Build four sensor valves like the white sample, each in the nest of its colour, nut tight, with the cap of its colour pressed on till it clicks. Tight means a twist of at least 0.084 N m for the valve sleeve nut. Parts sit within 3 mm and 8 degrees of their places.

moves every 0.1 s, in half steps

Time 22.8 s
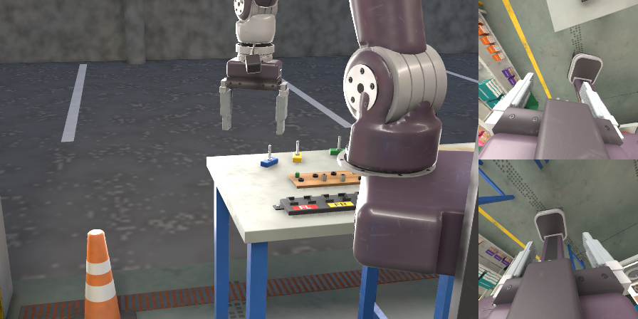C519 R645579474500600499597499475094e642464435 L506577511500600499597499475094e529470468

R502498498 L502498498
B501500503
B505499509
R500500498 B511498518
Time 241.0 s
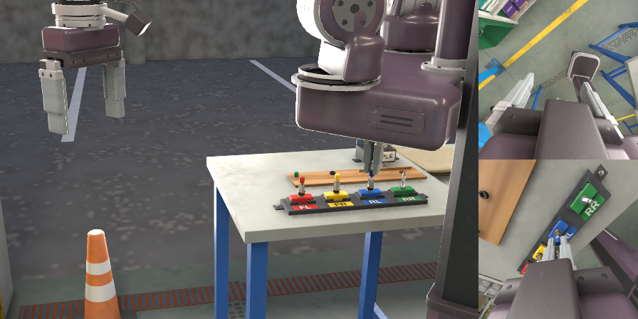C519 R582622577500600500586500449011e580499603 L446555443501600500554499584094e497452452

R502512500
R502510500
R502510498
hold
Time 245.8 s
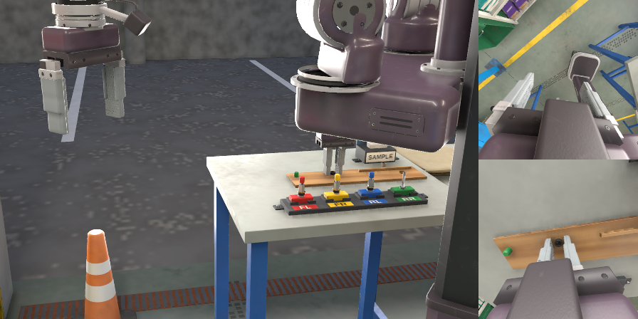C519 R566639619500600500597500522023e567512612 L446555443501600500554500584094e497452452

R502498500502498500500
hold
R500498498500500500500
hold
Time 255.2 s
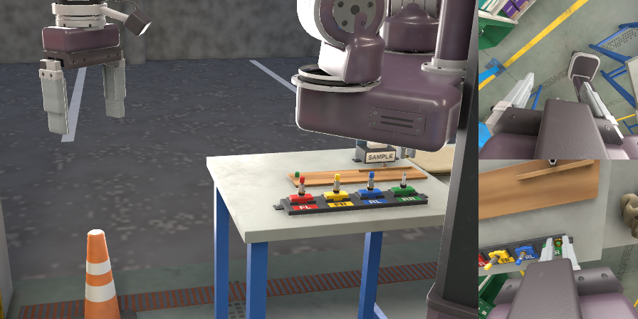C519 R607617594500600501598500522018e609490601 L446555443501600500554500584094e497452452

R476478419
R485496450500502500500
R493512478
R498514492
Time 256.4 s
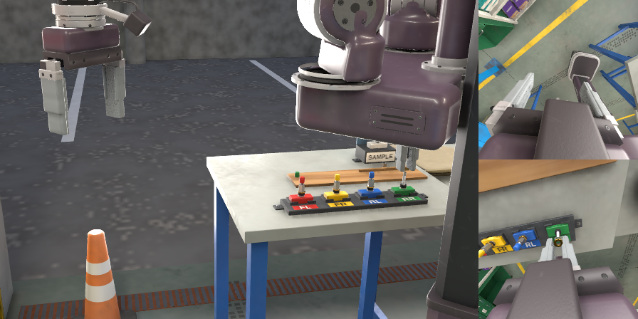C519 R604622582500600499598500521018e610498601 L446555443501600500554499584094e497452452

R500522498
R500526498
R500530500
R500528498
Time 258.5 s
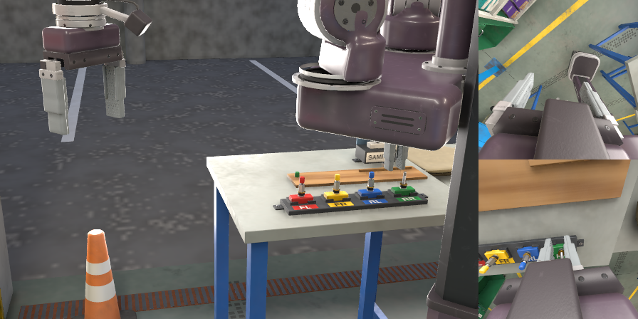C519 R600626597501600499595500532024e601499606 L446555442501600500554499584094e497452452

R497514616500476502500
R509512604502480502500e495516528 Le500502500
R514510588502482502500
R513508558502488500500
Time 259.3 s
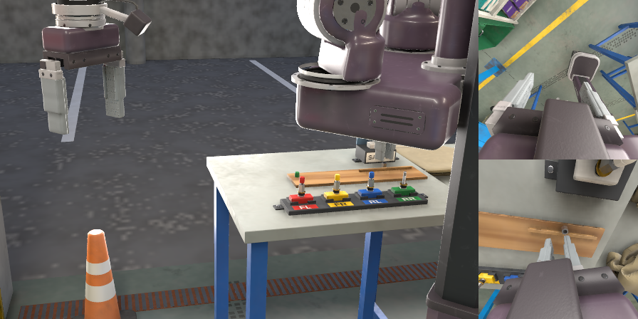C519 R603630627500600499586500551024e599504612 L446555443501600500554499584094e497452452

R509502526500494500500
R504502516500496500500
hold
hold
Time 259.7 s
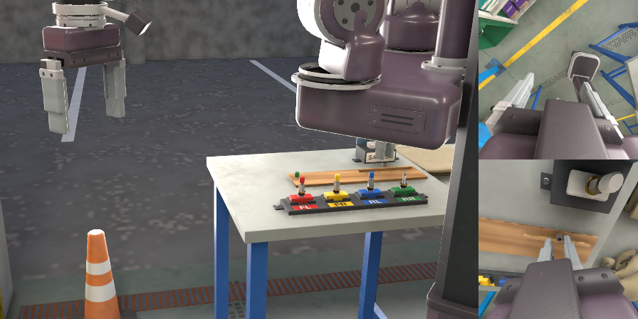C519 R604631631500600499584500554024e599506613 L446555443501600500554500584094e497452452

hold
hold
R504512498
R504526498
R504528498
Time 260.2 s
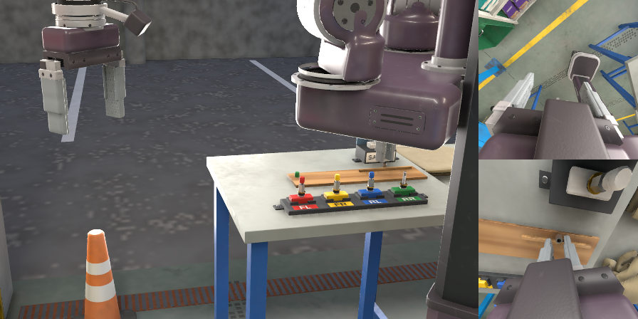C519 R604634631500600499585500553024e600509613 L446555443501600500554500584094e497452452

R504522500
R502510500502500498500
hold
R500498498
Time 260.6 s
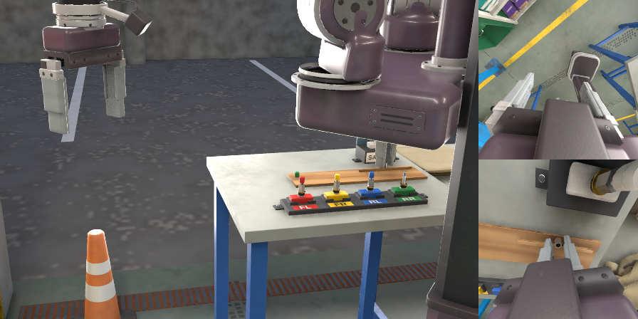C519 R605637631501600500585499553024e600512613 L446555443501600500554500584094e497452452

hold
R502498498500500500476
hold
R500498498
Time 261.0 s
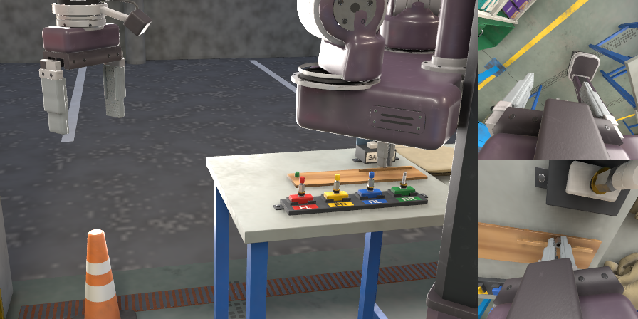C519 R605637631501600500585499553012e600512613 L446555443501600500554500584094e497452452

hold
hold
hold
R500480498
R500460492500496502500
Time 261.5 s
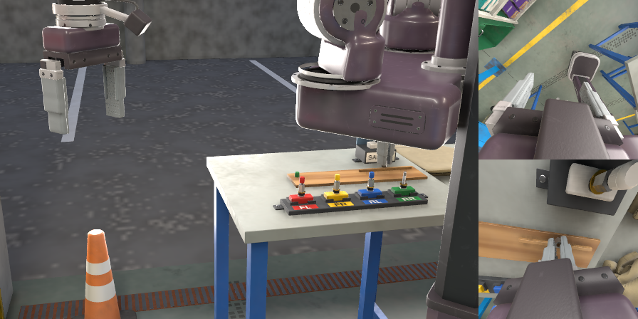C519 R605634631501600500584499554012e600510613 L446555443501600500554500584094e497452452

R501442464500478500500
R500432430500462500500
R499438398498456500500
R501452380498452500500e519444474 Le500502500
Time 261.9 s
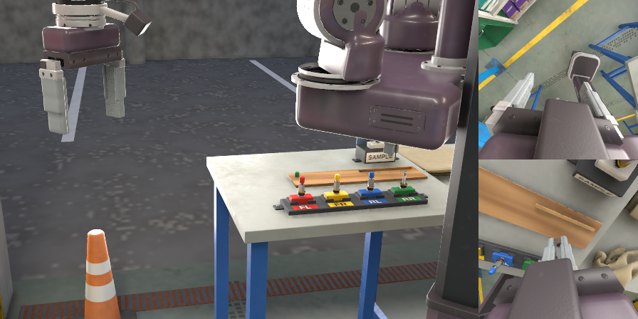C519 R604621615500600501567499574012e602496609 L446555443501600500554500584094e497452452

R499464382498440500500
R501470394498424498500
R500476414498406498500
R500480432498392498500
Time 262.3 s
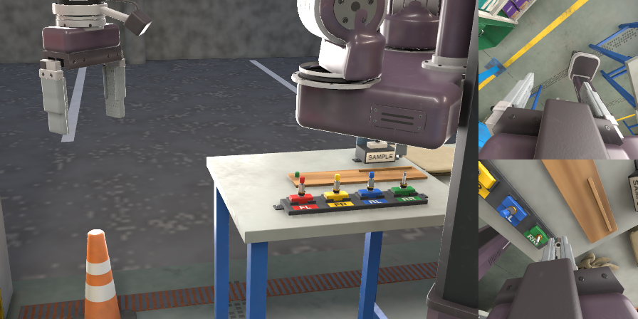C519 R604615595500600501513499599012e606489604 L446555443501600500554500584094e497452452

R501482442498388498500
R499484448498388498500
R499488452498390500500
R499492458498402500500
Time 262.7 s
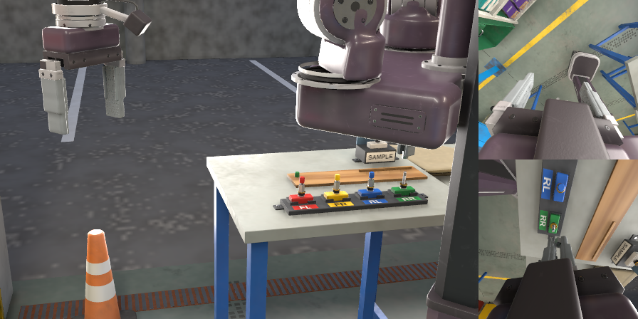C519 R604612584500600500437500577012e609487601 L446555443501600500554500584094e497452452

R501504472500434500500
R502514486500468500500
R500512494500488500500
hold
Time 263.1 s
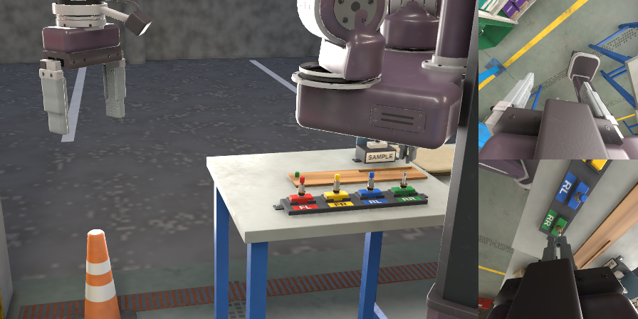C519 R604614582500600500421500561012e611490600 L446555443501600500554500584094e497452452

hold
hold
R500512500506500498500
R500526502512500494500
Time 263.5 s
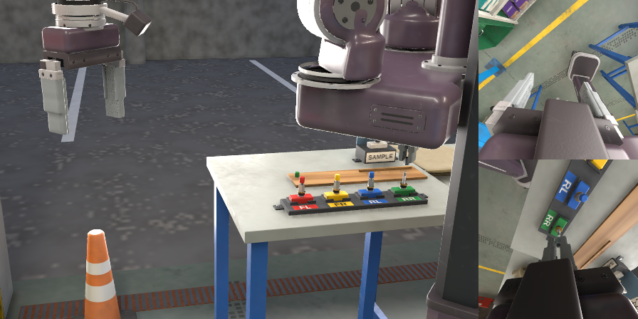C519 R604616582501600503421499561012e611491600 L446555443501600500554499584094e497452452

R500528502516500494500
R500522500516500494500
R500518498
R500518496
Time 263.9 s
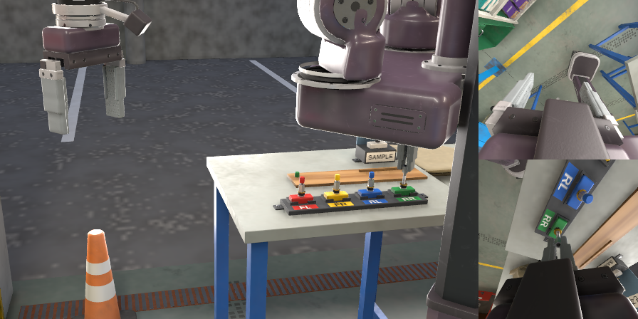C519 R603621582504599511421497561012e611500601 L446555443501600500554500584094e497452452

R500516498
R500512498498500502500
R500506500
hold
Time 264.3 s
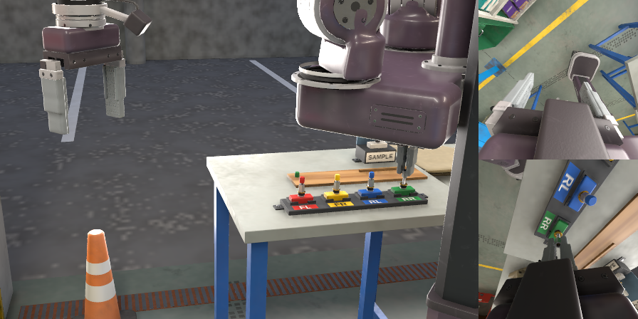C519 R603624582503599510421497561012e612502601 L446555443501600500554500584094e497452452

hold
hold
R502506500488500502500
R502514502480500507500
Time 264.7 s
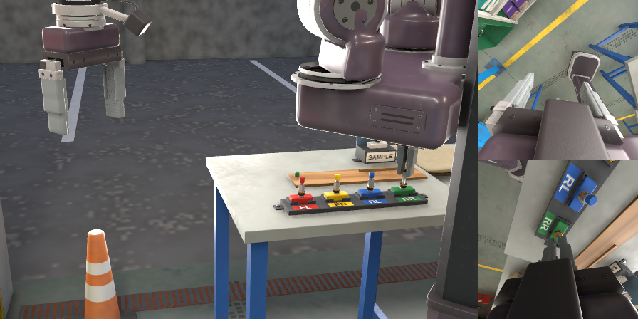C519 R604625582502600505421499561012e612502602 L446555442501600500554499584094e497452452

R500518502484502506500
R500518502494508502500
R500512500500546500500
R502502498502588500500
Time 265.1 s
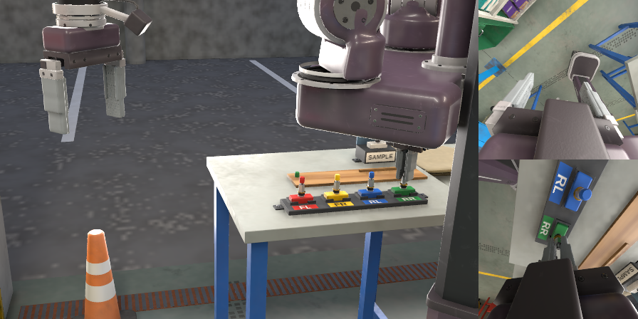C519 R604628582500600500437500577012e611504603 L446555443501600500554500584094e497452452

R502500498502608500500
R500500498500612500500
R500500498500612500500e500502506 Le500502500
R500500498500610502500
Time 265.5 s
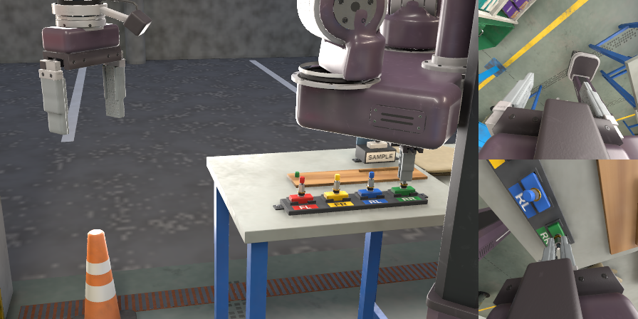C519 R604628582500600500514500599012e612504603 L446555443501600500554499584094e497452452

R500500498500612502500
R500500500500612500500
R500498500500610500500
R500498500502610500500
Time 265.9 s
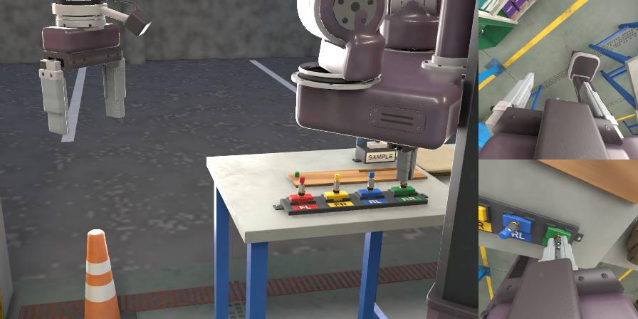C519 R604628582500600500582500558012e612504603 L446555443501600500554500584094e497452452

R500500498502612500500
R500500498502614500500
R500500498500612502500
R502500500500610502500
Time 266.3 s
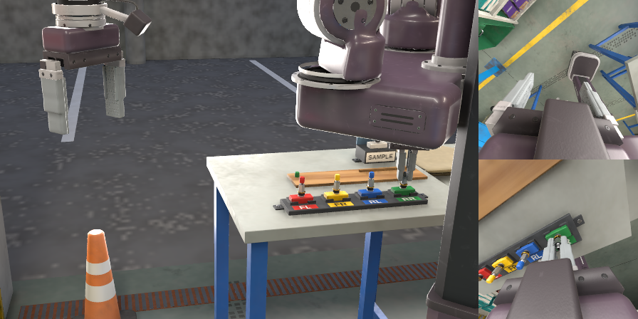C519 R603628582500600500598500478012e612504603 L446555443501600500554500584094e497452452

R502498500500612500500
R500498498502612500500
R500498500502612500500
R500498500502612500500
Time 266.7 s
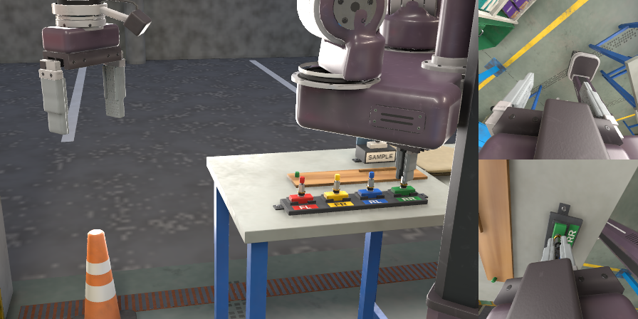C519 R603628582500600500550500414012e612504603 L446555443501600500554500584094e497452452

R500500500500612500500e500502508 Le500502500
R502500500500612500500
R502500500502612500500
R500498500502612500500
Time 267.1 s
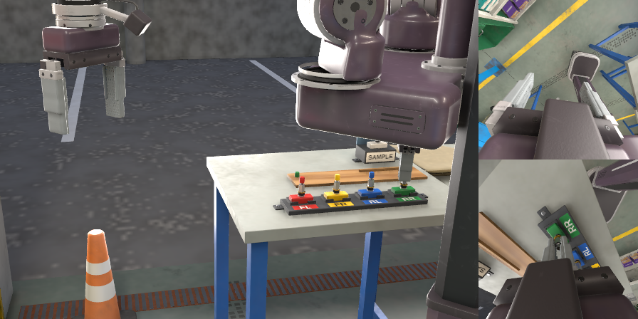C519 R603628582500600500471500404012e612504603 L446555443501600500554500584094e497452452

R500498500502612500500
R502498498502612500500
R502500498500612500500
R502500500500610500500
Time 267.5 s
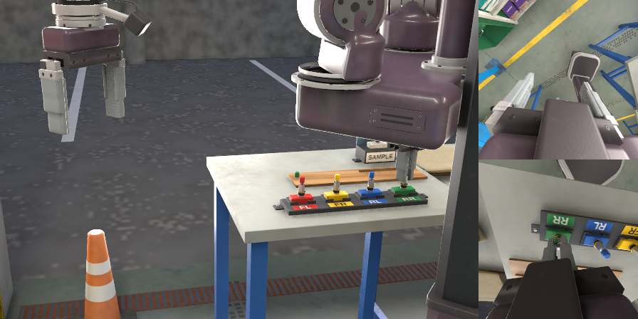C519 R604628582500600500410500457012e612504603 L446555443501600500554500584094e497452452

R500498500500612500500
R500498498502604500500
R502498498500568498500
hold
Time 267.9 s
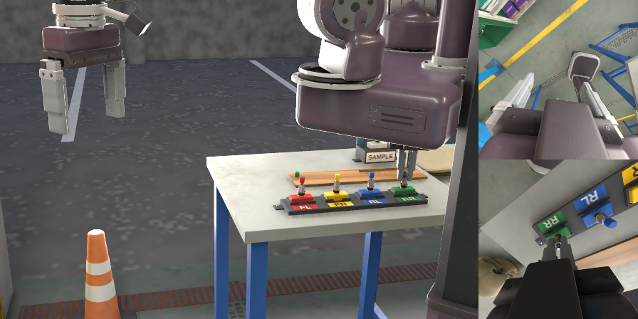C519 R604628582500600500401500516012e612504603 L446555443501600500554500584094e497452452

hold
hold
R500498500500500500512
hold
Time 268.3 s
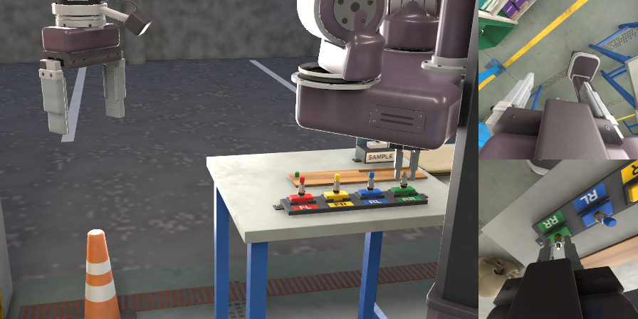C519 R604628582500600500401500516024e611504603 L446555443501600500554500584094e497452452

hold
R500500498
R500502498500474500500
R500506498500428500500
R500508498500394500500
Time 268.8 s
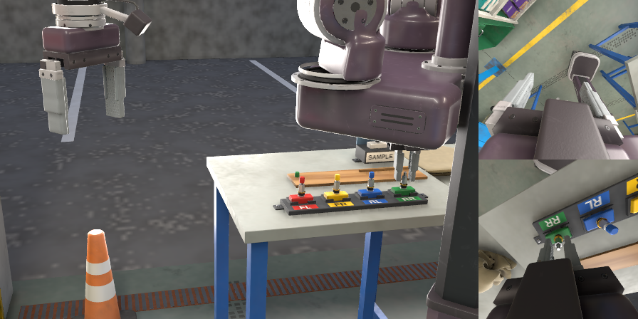C519 R604628582500600500400500492024e611505603 L446555443501600500554500584094e497452452

R500504498500382500500
R502500500500380500500
R502498500500382500500
R500500498498384500500
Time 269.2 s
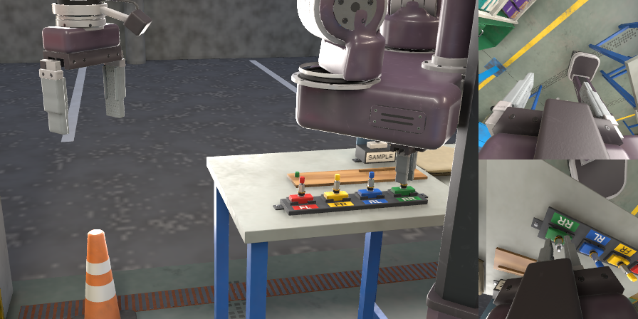C519 R604629582500600500441500419024e612505603 L446555443501600500554500584094e497452452

R500500498498382498500
R500498500500380500500e502502506 Le500502500
R500498500500382500500
R500500498500382500500
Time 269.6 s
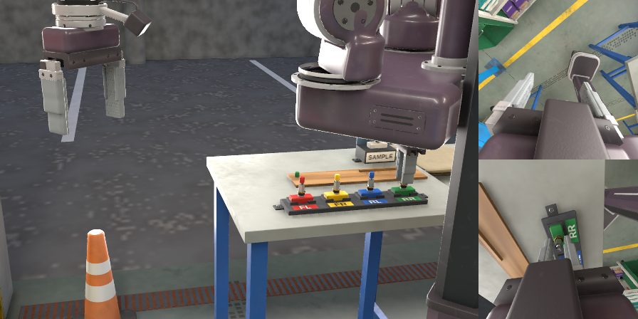C519 R604629582500600500525500403024e612506604 L446555443501600500554499584094e497452452

R500500498498382498500
R500498498498382498500
R500498500498384500500
R500498500498384500500
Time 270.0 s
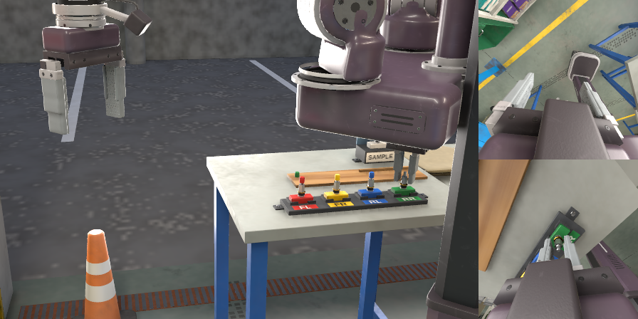C519 R604629582500600500590500456024e612506603 L446555443501600500554500584094e498452452

R500498500500382500500
R500500498500382500500
R502500498500380498500
R502498498500382498500
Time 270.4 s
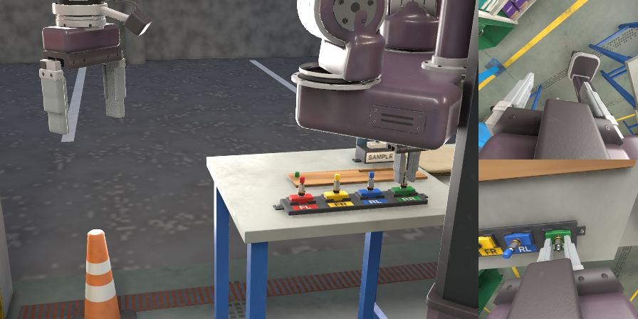C519 R604629582500600500591500541024e612506603 L446555443501600500554500584094e497452452

R500498500498382498500
R500498500498382498500
R500500500500382500500
R500500498500382500500
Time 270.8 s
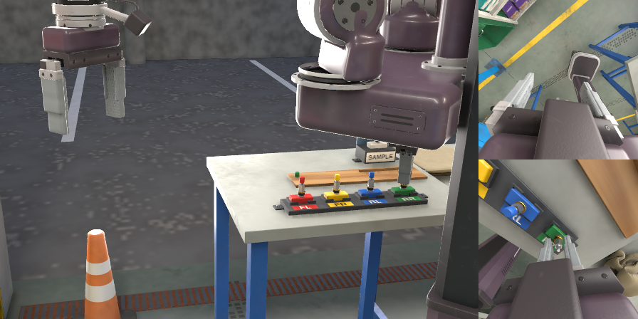C519 R604629582500600500527500596024e612506603 L446555443501600500554500584094e497452452

R500498498500382498500
R500498500500408498500
R500498500500452500500
hold
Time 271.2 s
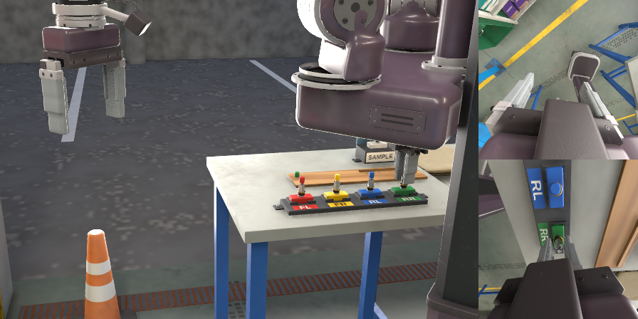C519 R604629582500600500464500593024e612506603 L446555443501600500554500584094e497452452

hold
hold
R500500498500502500476
hold
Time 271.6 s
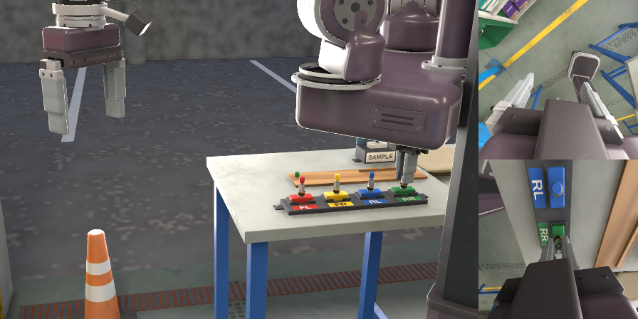C519 R604629582500600500465500593012e612506603 L446555443501600500554500584094e497452452

hold
hold
R500500500500526500500
R500500500500572500500
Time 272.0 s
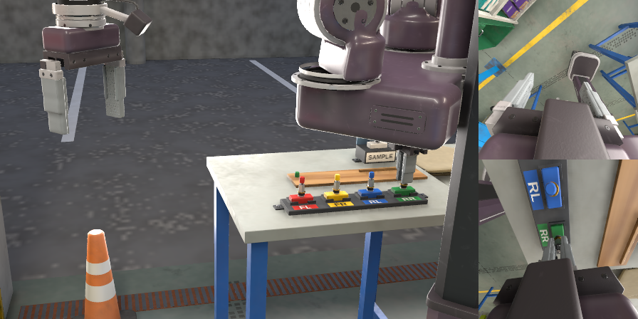C519 R604629582500600500478500598012e612506603 L446555443501600500554500584094e497452452

R502500500500604500500e502504504
R502500500500616500500
R500500500502618500500
R500500500502618500500
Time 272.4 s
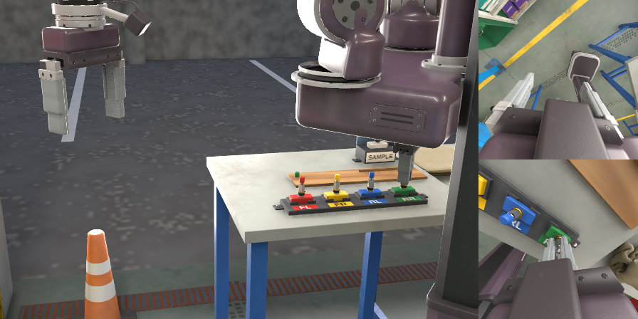C519 R604629582501600500559500581012e612506604 L446555443501600500554499584094e497452452

R500500498502618502500
R502500498502618502500
R502500500500618500500
R500500500500620500500
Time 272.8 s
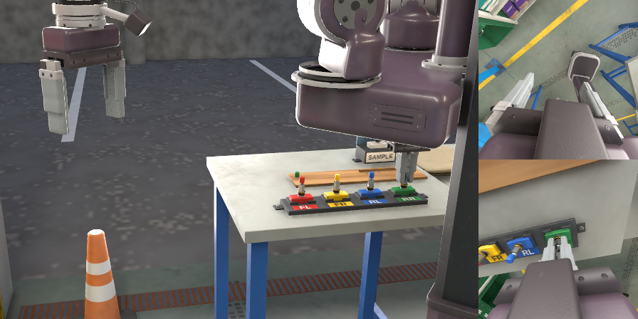C519 R604629582500600500600500506012e612506603 L446555443501600500554500584094e497452452

R500500500500618500500
R502500500502616500500
R502500500502618500500
R502500500502618500500e502504506 Le500502500
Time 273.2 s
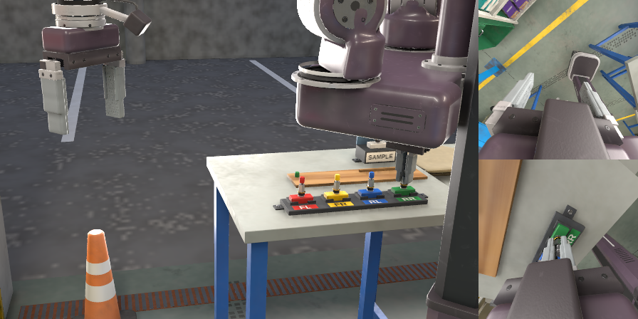C519 R604629582500600500569500428012e612506603 L446555443501600500554499584094e497452452

R502500500502618500500
R502500500502618500500
R502500500502620500500
R502500500500618500500
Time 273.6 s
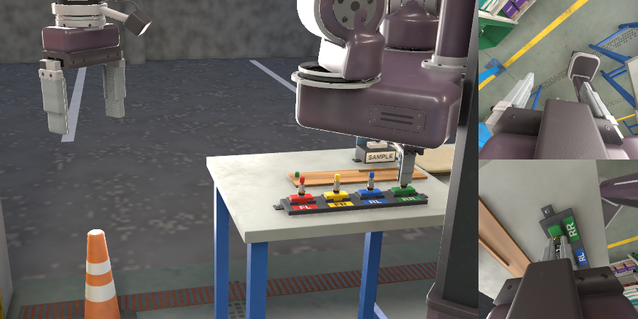C519 R604629582500600500489500401012e612506603 L446555443501600500554500584094e497452452

R502500498500618500500
R502500498502618498500
R502500498502620498500
R502500498500618500500
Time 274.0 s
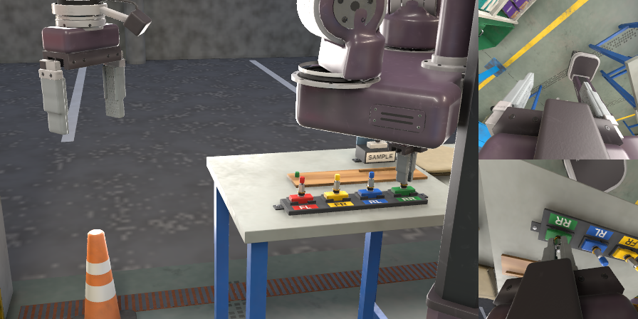C519 R604629582500600500417500444012e612506603 L446555443501600500554500584094e497452452

R502500498500618500500
R500500498500618500500
R500498498500592498500
R500498498500546498500
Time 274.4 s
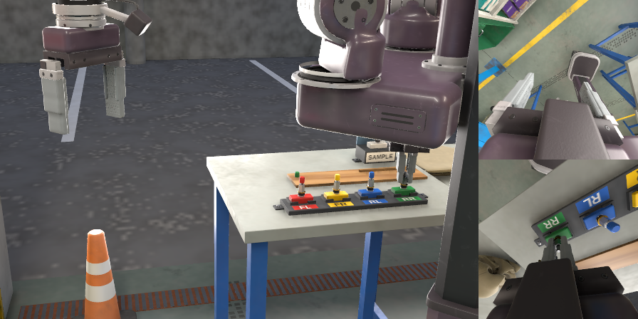C519 R604629582500600500401500514012e612506603 L446555443501600500554500584094e497452452

hold
hold
R502500498500500500512
hold
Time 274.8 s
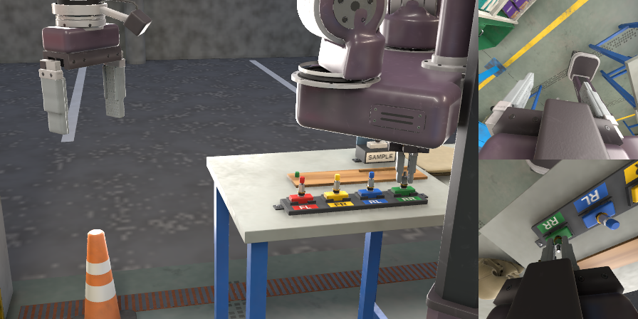C519 R604629582500600500401500516025e612506603 L446555443501600500554500584094e497452452

hold
R500498500
R500498500500492500500
R500498500500450500500
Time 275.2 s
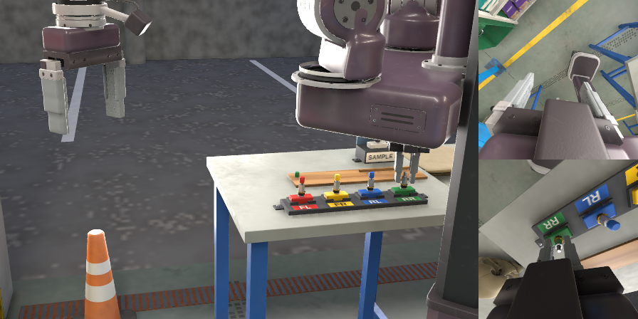C519 R604629582500600500400500510024e612506603 L446555443501600500554500584094e497452452

R500498500500408500500
R500498500498386500500
R500500498498382500500
R500500498500380500500
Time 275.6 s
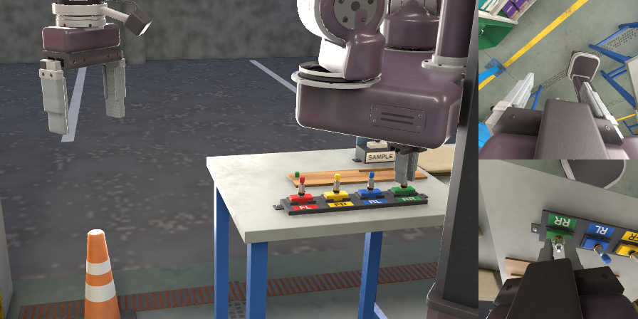C519 R604629582500600500426500433024e612506603 L446555443501600500554500584094e497452452

R500498498500382500500e504504506 Le500502500
R500498500500382498500
R500500500498382498500
R500500500498382500500
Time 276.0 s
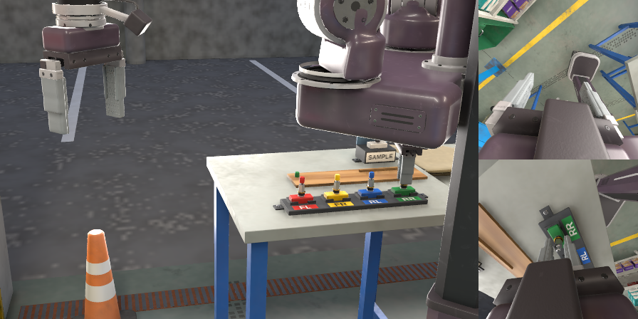C519 R604629582501600500503500400024e612506604 L446555443501600500554500584094e498452452

R500498498498382500500
R502498498500382500500
R500500498500382500500
R500500500498382500500
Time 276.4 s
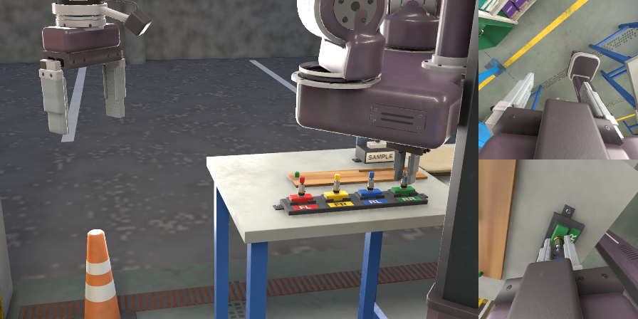C519 R604629582500600500579500438024e612506603 L446555443501600500554500584094e497452452

R500498498498382498500
R500498500500382498500
R500498498500382500500
R500498498498382500500
